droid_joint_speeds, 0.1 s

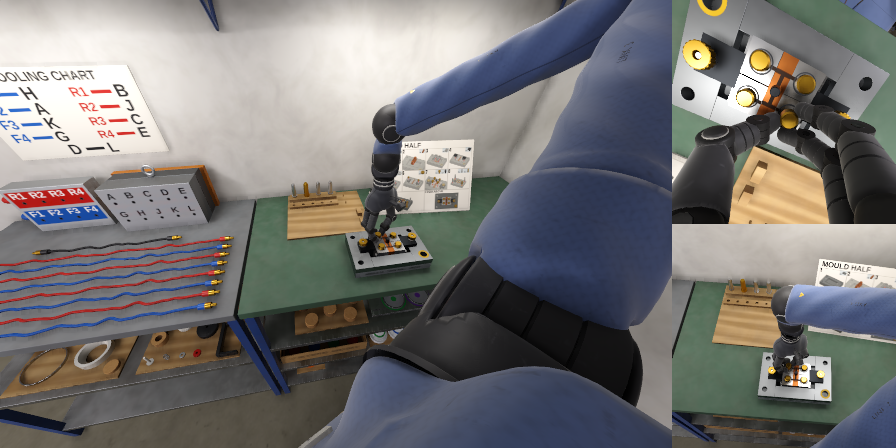R joints -1 120 -16 132 -59 14 53, 428 -567 84, -6 2 -100, 20 98 0, 4, tips 0 -15 176, 15 22 180, -15 3 172. Torso joints 664. Base. Head -44 40. Camera 114 -67 609, 55 -52 -65, -69 -72 0

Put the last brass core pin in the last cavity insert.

[0.00, 0.00, 0.00, 0.00, 0.00, 0.00, 0.00, 0.96, 0.000, -0.022, 0.006, 0.000, 0.032, 0.006, 0.000, 0.015, 0.000, 0.000, 0.000, 0.000, 0.00, 0.00, 0.00]
